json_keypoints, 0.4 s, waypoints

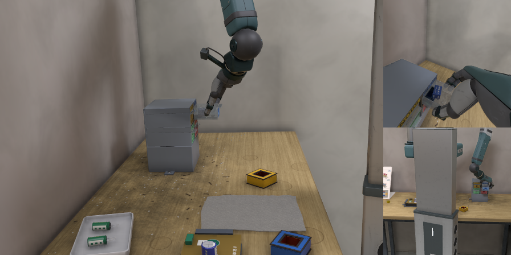R 385 -232 152, 43 15 -89, 30 -95 -2, 53, tips 16 10 125, 21 77 126, 4 78 125. Base. Camera -73 813 386, 43 -87 -24, -90 -43 -6
{"arm": {"points": [332.4, -250.7, 258.7, 373.6, -197.5, 152.9, 395.6, -266.8, 151.6], "thumb": [15.7, 9.7, 124.7], "index": [21.0, 77.1, 125.6], "middle": [4.4, 77.6, 125.0]}, "base": [0.0, 0.0, 0.000]}

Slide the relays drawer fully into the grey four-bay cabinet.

{"arm": {"points": [334.3, -249.4, 258.3, 374.6, -191.5, 152.9, 399.4, -270.0, 151.4], "thumb": [15.5, 3.8, 124.7], "index": [21.1, 82.9, 125.8], "middle": [4.4, 83.9, 125.0]}}
